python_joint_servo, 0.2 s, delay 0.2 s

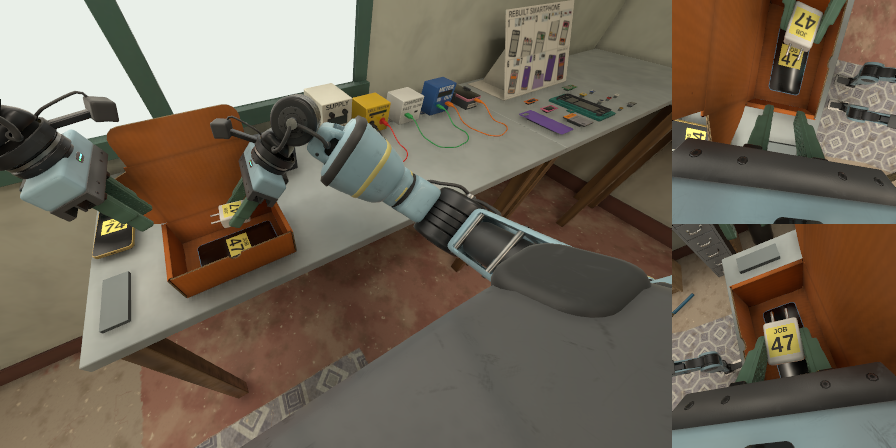R joints 87 20 -42 91 -104 84 -30, 574 -23 106, 8 67 -74, 99 -13 -1, 41. L joints 110 26 -58 84 -94 101 -35, 578 106 161, 0 -29 -96, -100 1 -1, 28. Torso joints 342. Base. Camera 203 -37 448, 56 -31 -77, -48 -88 0
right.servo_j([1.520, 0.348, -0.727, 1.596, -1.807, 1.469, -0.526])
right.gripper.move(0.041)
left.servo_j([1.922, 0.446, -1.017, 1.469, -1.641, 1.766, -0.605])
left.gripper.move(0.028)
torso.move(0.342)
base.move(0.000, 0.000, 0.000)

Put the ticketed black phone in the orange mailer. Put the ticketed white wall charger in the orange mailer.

right.servo_j([1.495, 0.253, -0.792, 1.511, -1.891, 1.384, -0.541])
right.gripper.move(0.031)
left.servo_j([2.207, 0.365, -1.268, 1.128, -1.557, 1.821, -0.790])
